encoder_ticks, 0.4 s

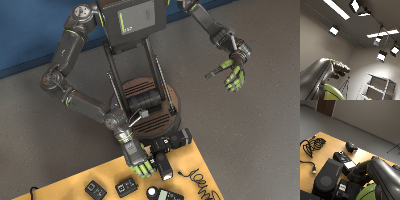R joints 79 42 -81 82 -128 46 -120, 672 -182 58, 22 28 -94, 98 -7 20, 60, tips 15 10 125, 21 85 125, 4 86 126, -12 85 122, -27 84 111. L joints 35 30 -9 103 93 -33 18, 563 137 287, 24 -97 -7, -79 -15 -59, 96, tips 15 11 123, 21 -105 124, 4 -105 125, -13 -106 122, -28 -103 102. Torso joints 430. Camera 1073 -264 1178, -50 14 -85, 37 93 -6
2944,2521,1127,2980,596,2569,681,60,15,10,125,21,85,125,4,86,126,-12,85,122,-27,84,111,2448,2386,1949,3221,3108,1670,2255,96,15,11,123,21,-105,124,4,-105,125,-13,-106,122,-28,-103,102,430

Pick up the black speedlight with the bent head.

2938,2519,1126,2980,587,2565,687,38,15,21,125,21,71,126,4,73,126,-12,71,122,-27,76,109,2476,2339,1951,3161,3178,1618,2091,96,15,11,123,21,-105,124,4,-105,125,-13,-105,122,-28,-104,103,430
